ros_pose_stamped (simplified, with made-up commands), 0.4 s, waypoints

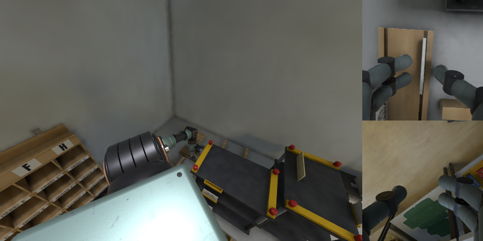R 227 -301 950, 9 -15 -98, 21 97 -12, 36, tips 0 -27 145, 12 26 147, -12 26 147. L 425 540 879, 16 -15 -98, -85 -52 -6, 24, tips 0 21 145, 12 -20 147, -12 -20 147. Base. Head 65 40. Camera 87 78 1694, 32 69 -64, 91 -42 0
right_pose: {position: {x: 0.2270, y: -0.3012, z: 0.9502}, orientation: {x: 0.102, y: 0.991, z: -0.069, w: 0.055}}
right_gripper: {position: 0.0359}
right_thumb: {thumb_x: 0.0000, thumb_y: -0.0271, thumb_z: 0.1454}
right_index: {index_x: 0.0115, index_y: 0.0258, index_z: 0.1465}
right_middle: {middle_x: -0.0115, middle_y: 0.0258, middle_z: 0.1465}
left_pose: {position: {x: 0.4249, y: 0.5400, z: 0.8789}, orientation: {x: 0.866, y: -0.489, z: 0.106, w: 0.028}}
left_gripper: {position: 0.0240}
left_thumb: {thumb_x: 0.0000, thumb_y: 0.0210, thumb_z: 0.1454}
left_index: {index_x: 0.0115, index_y: -0.0200, index_z: 0.1469}
left_middle: {middle_x: -0.0115, middle_y: -0.0201, middle_z: 0.1466}
base: {forward: 0.0000, left: 0.0000, turn_left: 0.000}
head: {pan: 1.133, tilt: 0.699}

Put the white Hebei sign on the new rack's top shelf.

right_pose: {position: {x: 0.2274, y: -0.3010, z: 0.9502}, orientation: {x: 0.102, y: 0.991, z: -0.069, w: 0.054}}
right_gripper: {position: 0.0363}
right_thumb: {thumb_x: 0.0000, thumb_y: -0.0274, thumb_z: 0.1455}
right_index: {index_x: 0.0115, index_y: 0.0263, index_z: 0.1466}
right_middle: {middle_x: -0.0115, middle_y: 0.0263, middle_z: 0.1466}
left_pose: {position: {x: 0.4259, y: 0.5400, z: 0.8497}, orientation: {x: 0.865, y: -0.489, z: 0.106, w: 0.027}}
left_gripper: {position: 0.0244}
left_thumb: {thumb_x: 0.0000, thumb_y: 0.0213, thumb_z: 0.1454}
left_index: {index_x: 0.0115, index_y: -0.0201, index_z: 0.1470}
left_middle: {middle_x: -0.0115, middle_y: -0.0204, middle_z: 0.1462}
base: {forward: -0.0001, left: 0.0000, turn_left: 0.000}
